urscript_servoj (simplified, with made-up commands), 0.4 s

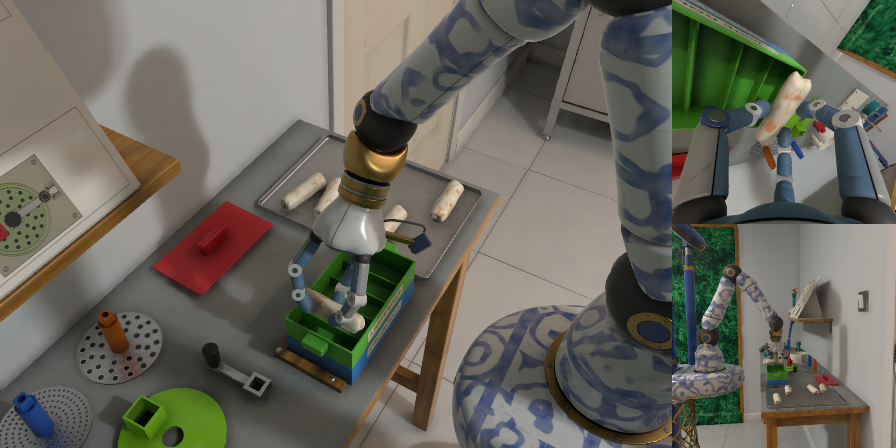R joints 2 17 -5 129 47 48 -132, 404 98 114, 1 53 -85, 2 85 53, 33, tips 0 -26 146, 20 12 146, -20 12 146. Torso joints 523. Base. Camera 143 491 754, 37 -59 -72, -85 -52 -1
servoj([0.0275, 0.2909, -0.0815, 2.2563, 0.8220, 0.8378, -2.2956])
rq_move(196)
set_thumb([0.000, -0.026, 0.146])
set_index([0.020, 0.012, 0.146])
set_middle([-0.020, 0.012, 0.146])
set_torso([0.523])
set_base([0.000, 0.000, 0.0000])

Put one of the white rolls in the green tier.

servoj([0.0254, 0.3103, -0.0738, 2.2564, 0.8424, 0.8272, -2.3173])
rq_move(222)
set_thumb([0.000, -0.023, 0.145])
set_index([0.019, 0.011, 0.145])
set_middle([-0.019, 0.011, 0.145])
set_base([0.000, 0.000, 0.0001])
